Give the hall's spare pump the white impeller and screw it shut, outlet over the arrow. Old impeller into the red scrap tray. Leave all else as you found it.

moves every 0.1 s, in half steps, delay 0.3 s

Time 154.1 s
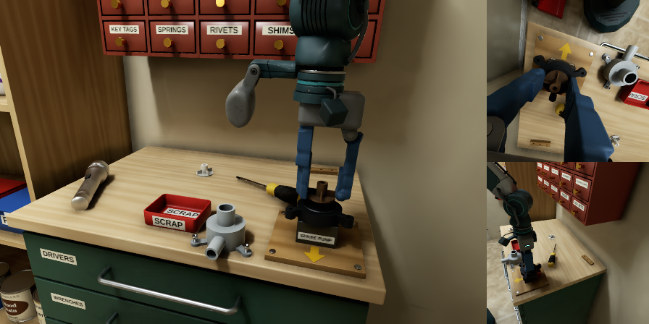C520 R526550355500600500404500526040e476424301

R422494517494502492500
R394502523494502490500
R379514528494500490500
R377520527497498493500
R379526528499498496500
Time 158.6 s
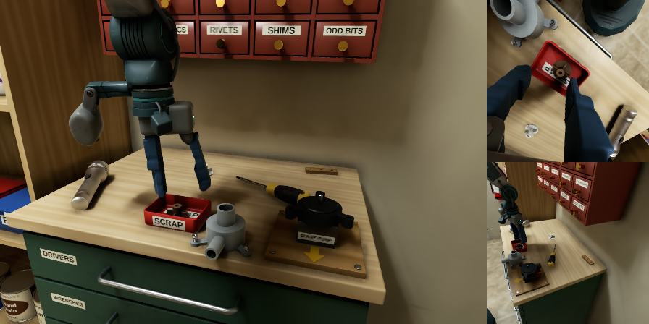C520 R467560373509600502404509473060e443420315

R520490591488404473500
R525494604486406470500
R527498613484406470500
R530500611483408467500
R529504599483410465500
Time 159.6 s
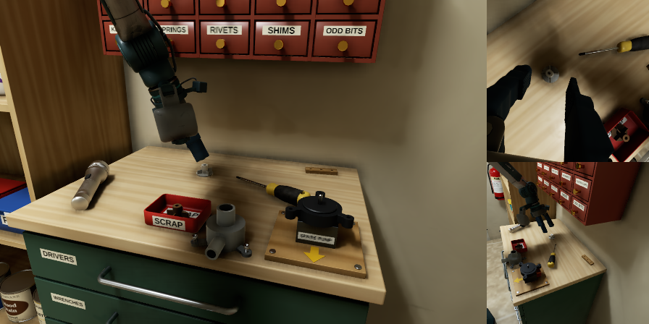C520 R478558415540589520540502409060e439438330

hold
hold
hold
R502504500502500500492
R507514504
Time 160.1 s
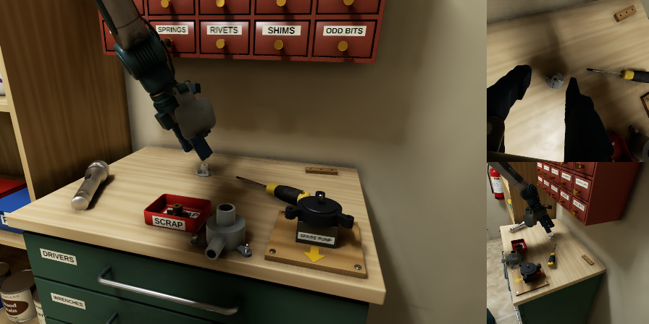C520 R479559419544587524558493419060e438440331

R512530509500502500500
R514540511
R512542509
R511532507
R507518504
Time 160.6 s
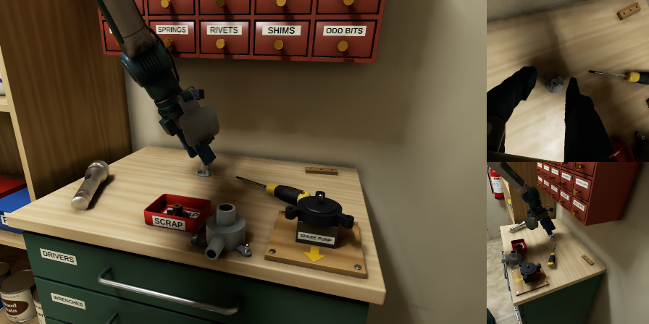C520 R481564421544587524558494419052e439444333

R502508500
R498500500
R496498501
R496498501500500498460
R496498499500500498460
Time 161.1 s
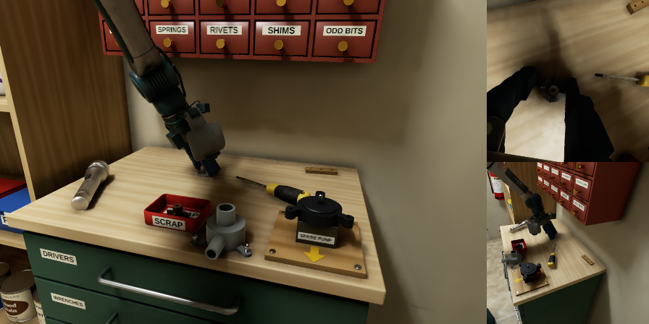C520 R483570423544587524558494418052e441451336

R498498498500500500460
R498498498502500500460
hold
R498498498500500500500
hold
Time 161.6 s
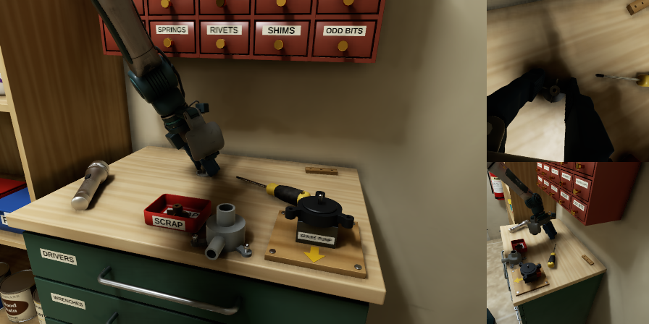C520 R483570423544586524558494418040e441451336

hold
hold
hold
R497488493
R497476485500502500500
R507456463500516500500
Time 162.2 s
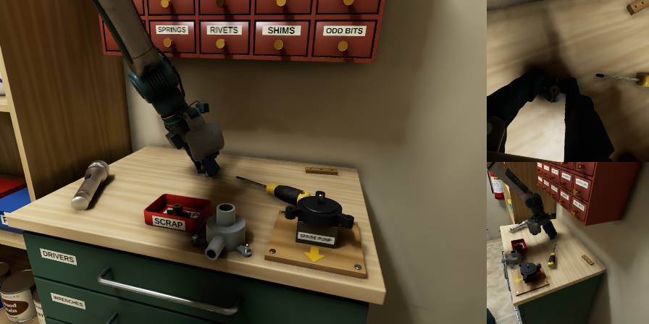C520 R483570423544586524558494418040e441451336

R521442435500532502500
R541440411499550504500
R557448394499562504500
R566458390499564504500
R568462390498560502500
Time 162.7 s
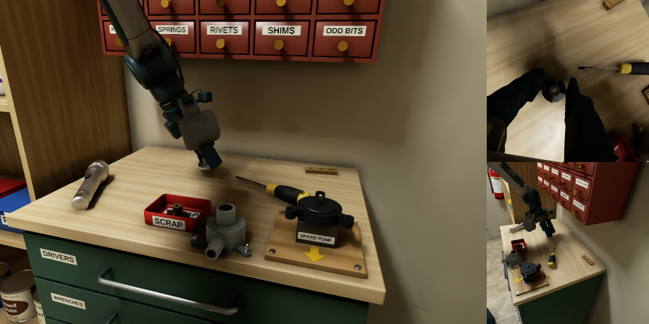C520 R486562414546587518545494411040e441444333

R568466390498558502500
R571468389498556500500
R571470387498556500500
R571472389498558500500
R571476389496560499500
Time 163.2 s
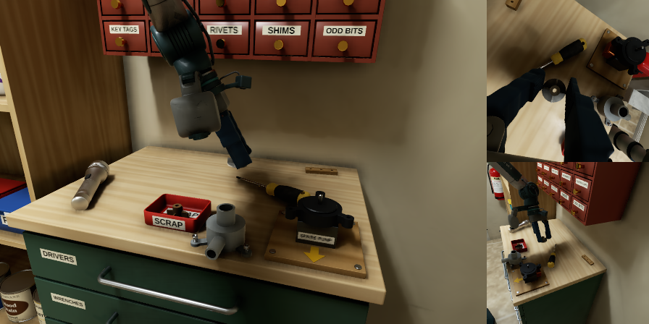C520 R506551384546588490487495401040e451431322

R570480391495562497500
R566488398495558497500
R557496411497548497500
R539504437498528498500
R520508468498512498500
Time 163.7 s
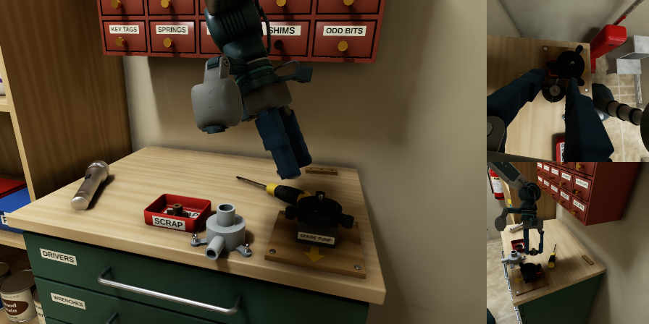C520 R522546359537587468443494418040e461429316

R505504487
hold
hold
hold
hold
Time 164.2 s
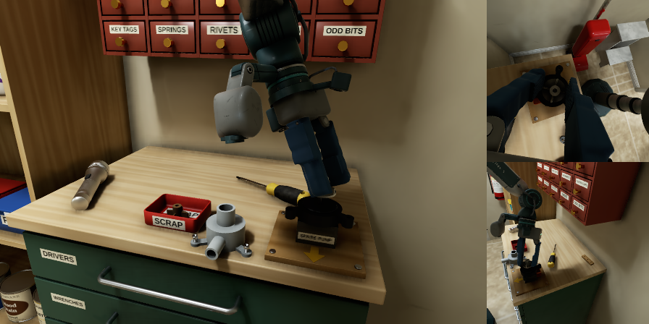C520 R530548348532586460429494430040e469430313

hold
R498498500
R498502500500500502500
R498504498
R498508498
R497512497
R497514497
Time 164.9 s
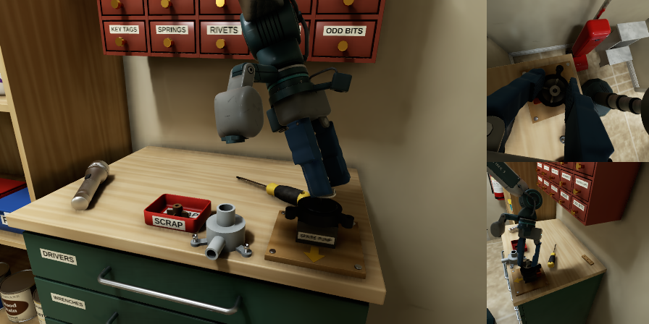C520 R530548348531586460429493430040e469431313

R499518496
R498514498
R498508498
hold
hold
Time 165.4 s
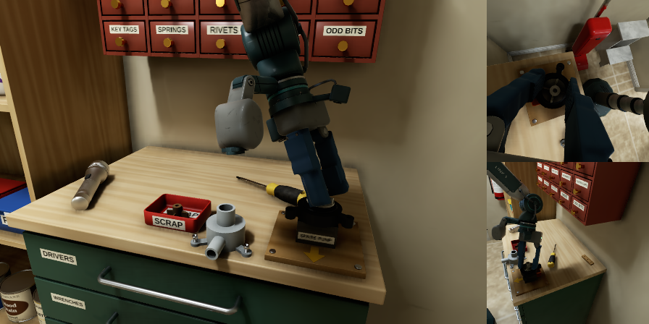C520 R530553348531586460429493430040e470433314

hold
hold
hold
R498500498500500500510
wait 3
R496492499
R492482500
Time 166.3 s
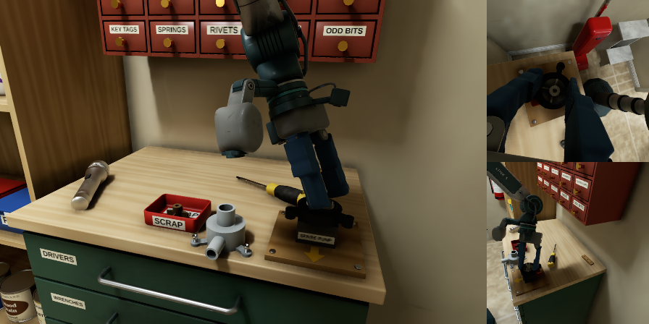C520 R530553348531586460429493430049e470434314

R489470504
R486462507
R490468506
R495482503
hold
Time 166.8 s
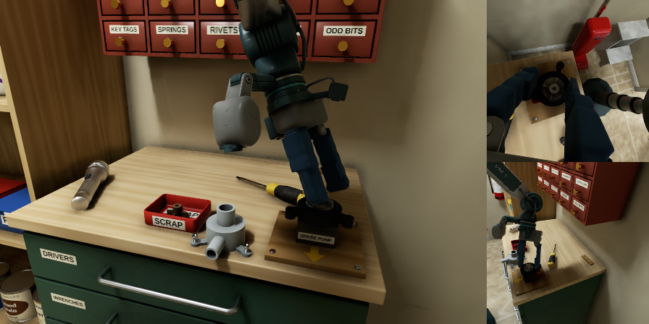C520 R529550349531586460429493430050e469432314

hold
hold
R490492498506512499505
R480486499515528499500
R452484501524550501500
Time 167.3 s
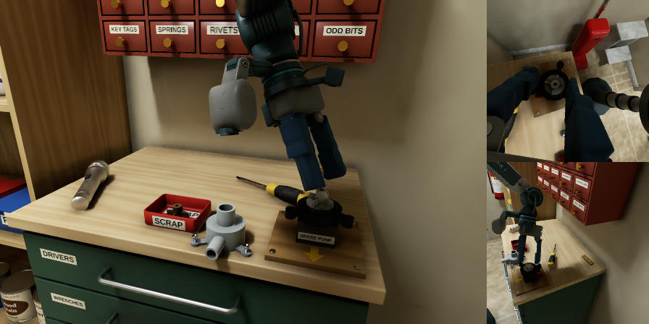C520 R528547350531586460429493430050e468430313

R425488505532568503500
R399496510532578503500
R385508511530580505500
R385520511525580506500
R395524511521574505500
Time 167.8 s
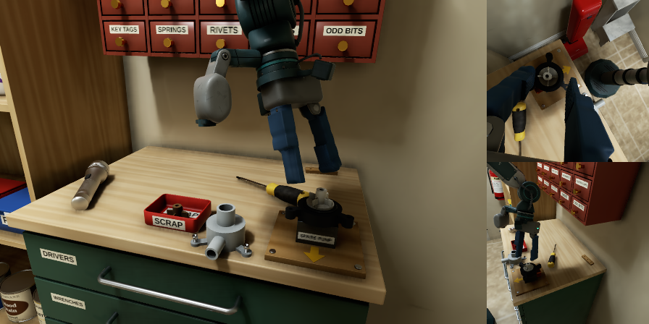C520 R519544351518592466410502456055e466425310

R423524507515554506500
R450518503509532504500
R475510500505514503500
R490502498502504502500
hold
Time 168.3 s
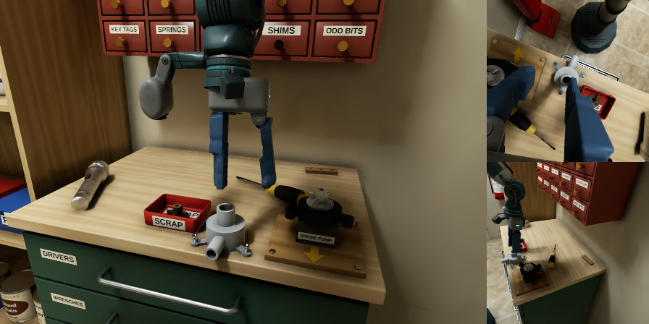C520 R492550354497598482403502523055e459419307

hold
hold
R498512500500500500485
R500528502
R500544500500502500500
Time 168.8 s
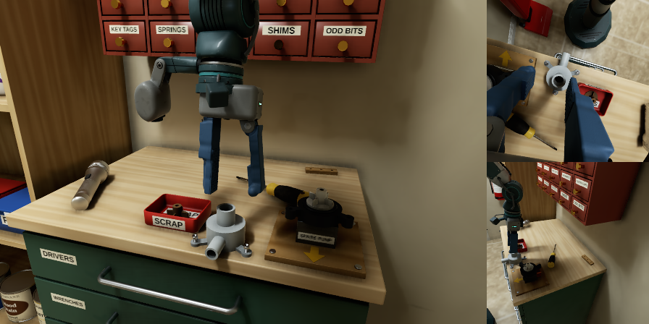C520 R490551354495598483404500527055e459419307

R498548498
R497538493
R499520496
R501506496
R503498497
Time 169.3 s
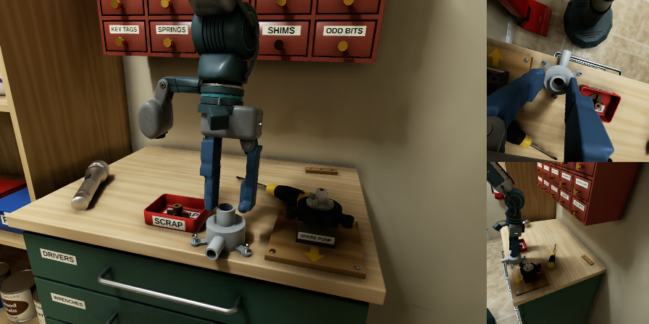C520 R490560354495598482404500527040e462424311

hold
hold
R498498498502500500489
hold
hold
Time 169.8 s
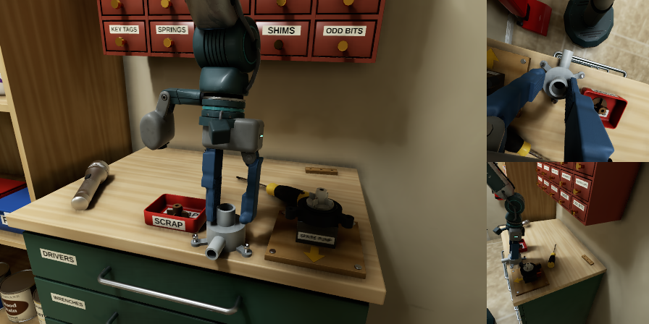C520 R491562354495598483404500527040e463425312

hold
R497496497500500500490
R497496497500500500490
R498498498500500498490
hold
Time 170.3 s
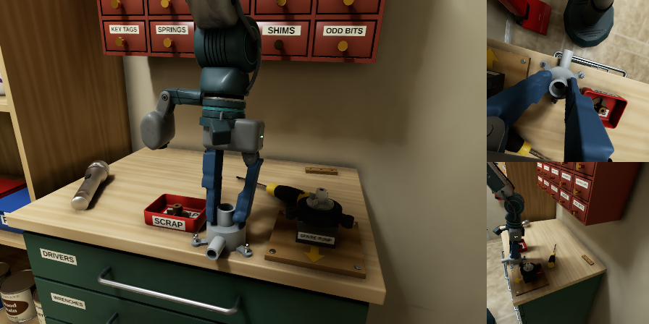C520 R491563354495598483404500528029e463425312

hold
R498498498500500500500
hold
hold
hold
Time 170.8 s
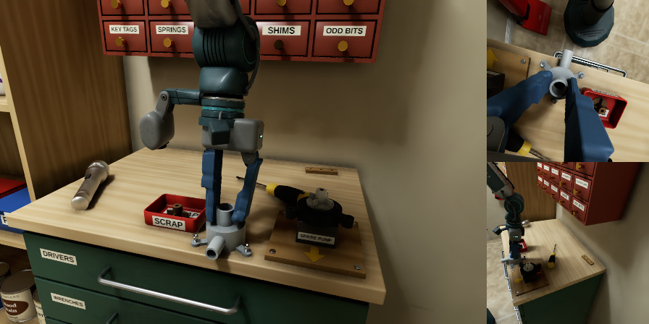C520 R491562354495598483404500528028e463425312

hold
R498494498
R498492498
R498486498
R498480498
R498470498
R502458498
R517442498
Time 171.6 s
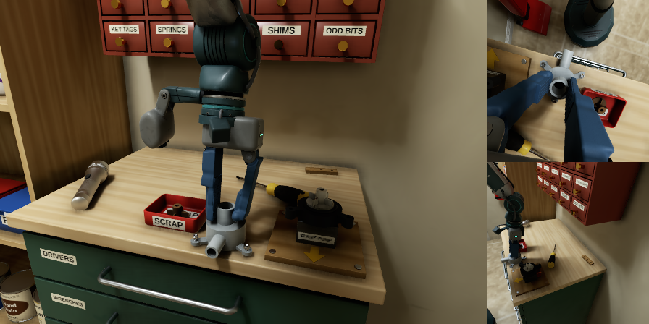C520 R491561354495598483404500528028e463425311

R533430499
R550430497
R564434498498498500500
R574442499
R578448499
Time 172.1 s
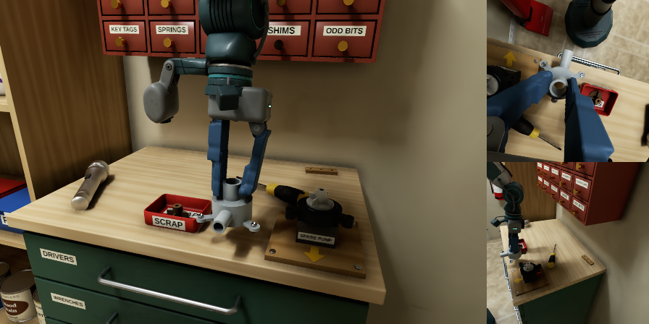C520 R494550354495599484404500527028e461419306

R582458498
R582468500
R574492499
R560512499
R533530497
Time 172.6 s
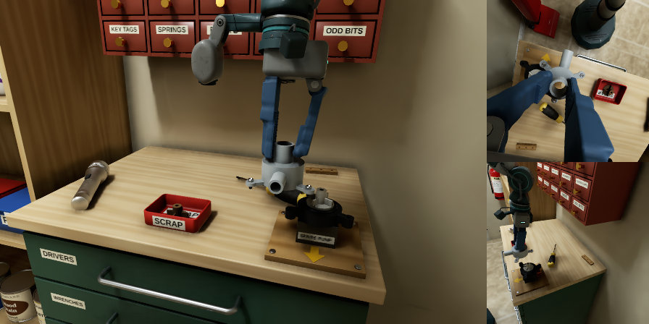C520 R514535354495598483404500527028e468419302

R511534496
R498528498
R497518497
R498508498
hold
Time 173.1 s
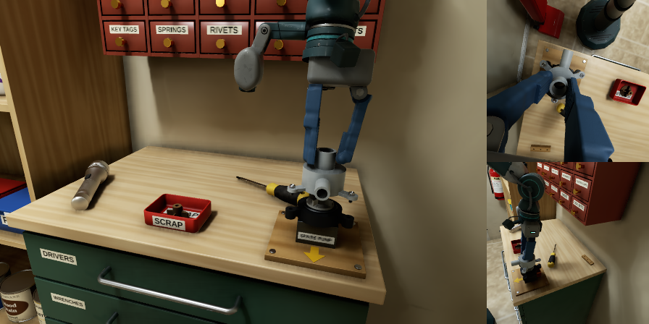C520 R527540354495598482404500527028e476427304

hold
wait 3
R498498498502500500500
hold
R498500498502500502500
R498502498
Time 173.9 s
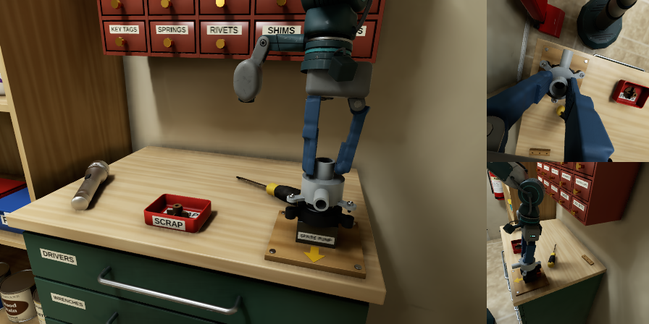C520 R527542354495598483404500527028e476428304

R498504498
R498504498
R497504497
R497504497
R498502498
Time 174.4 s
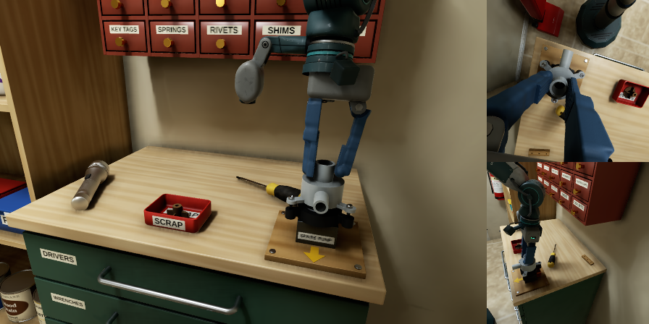C520 R527544354494598484404499527028e477429304

R498504498
R499504496
hold
R498498498
hold
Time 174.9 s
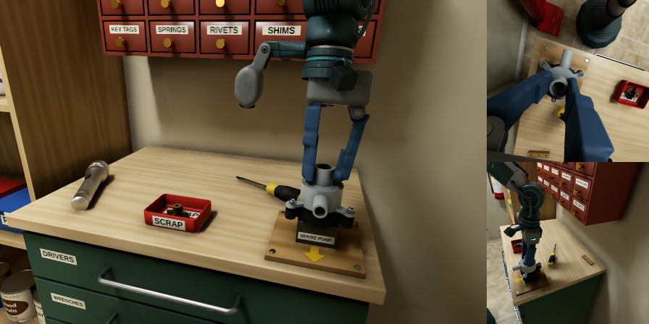C520 R527545354494598484404499527028e477429305

hold
hold
R497494495500498500500
R497490495
R499490496
R499492494
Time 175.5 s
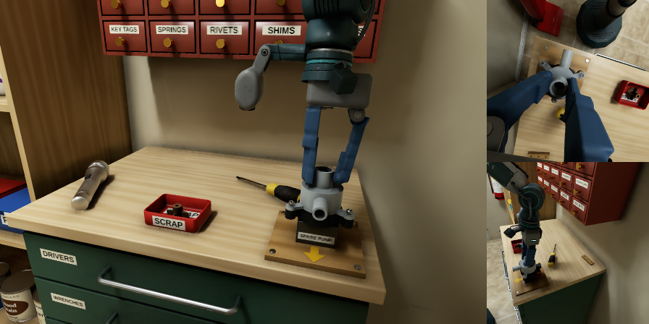C520 R527546354494598484404499526028e478429305

hold
R499494496
R498494498
R498496500
R498500502
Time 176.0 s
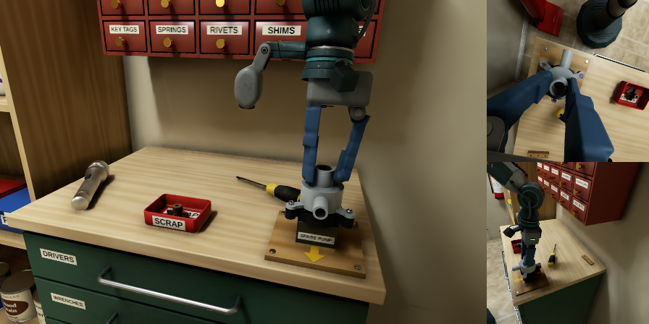C520 R527545354494599484403499526028e477429304

R498502502
hold
hold
hold
hold
hold
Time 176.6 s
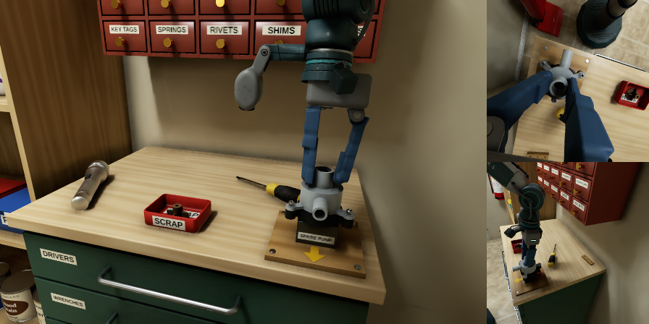C520 R527546354494598483403499526028e478430305

R497498497500502500514
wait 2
R498496498
R498490498
R498478500
R496466501
R495460503
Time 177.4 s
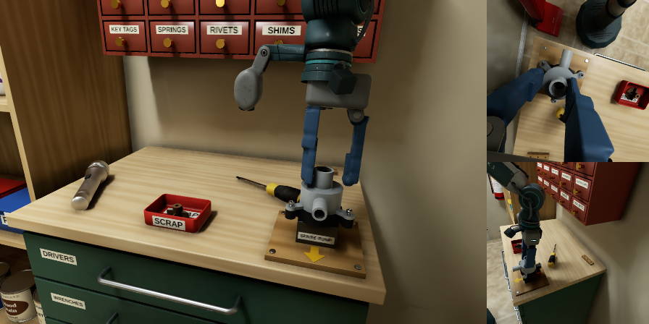C520 R527546354494598483404499527042e478430305

R497466503
hold
hold
hold
hold
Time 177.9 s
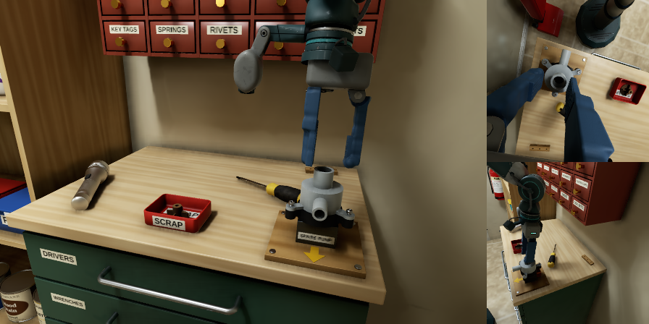C520 R527539355494598484404499527042e476427304

R495494511504484499516
R492498533511464496500
R485518564518436494500
R481544590521414490500
R481568602522400486500
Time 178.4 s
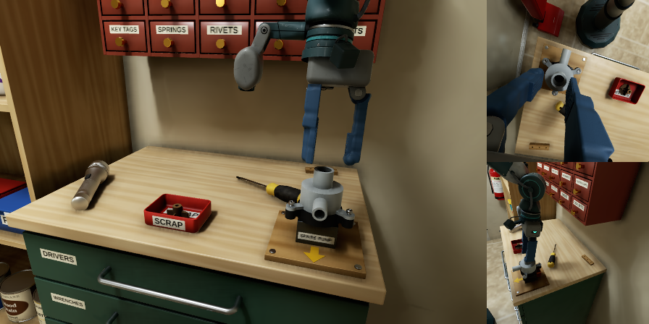C520 R527539356495599484403498523042e475427304

R484576595522400483500
R489560565518418484500
R494536536513442487500
R497514514508470494500
hold
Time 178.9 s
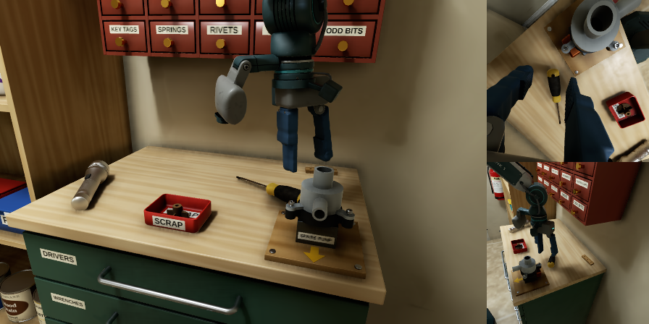C520 R523552379509600503414509450058e472432312

hold
R498498498
hold
hold
R500508498500500498487
R502522498
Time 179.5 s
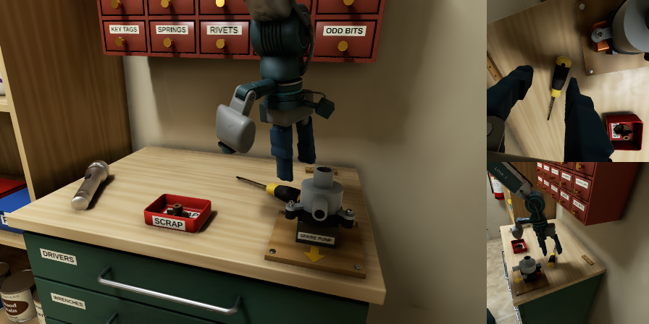C520 R522557384512599511431517430058e471434314

R504542501502500500500
R506552501
R506554501
R504544501
R502526500
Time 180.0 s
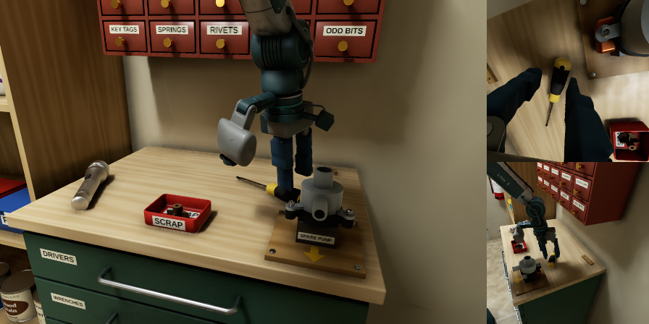C520 R523564384513599512431517430045e472437316

R500512498
R502500500
R502500500
hold
hold
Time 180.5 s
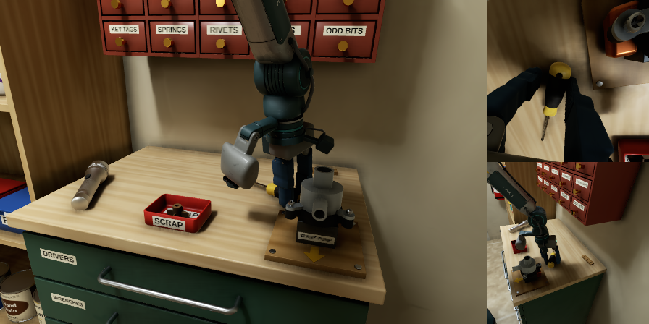C520 R524572385513598512431518430045e475444318

R500500498500500500460
R500500498500500500460
R500500498500500500460
hold
R498500498500500498468
hold
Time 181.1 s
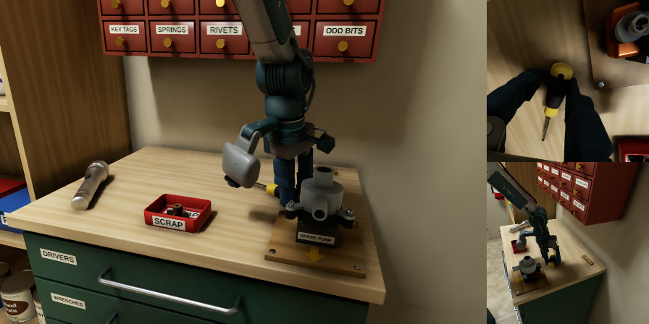C520 R525572385512599512431517430044e475445319

hold
hold
R497490495498500500500
R494472490494498501500
R487438476478490499500
R477408456460486495500
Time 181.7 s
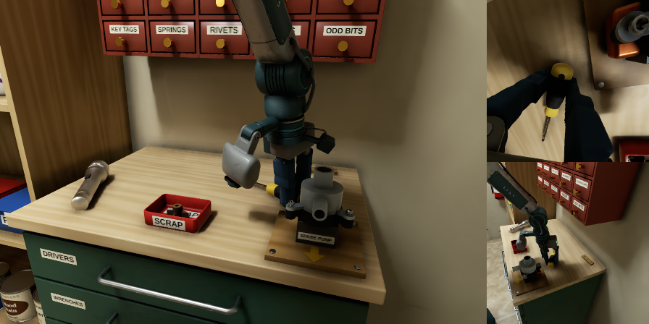C520 R525572385513598512431517430031e475445319

R468394433447484488500
R461390417444484483500
R457392410444484475500
R457394410444484469500
R456402424444482458500
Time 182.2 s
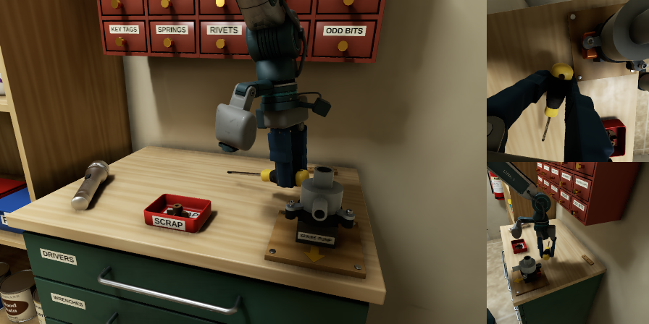C520 R521556377516598489438501422031e469437318

R459410446446482449500
R469428483453478438500
R479448520458476431500
R490472551467472429500
R497488569476468427500
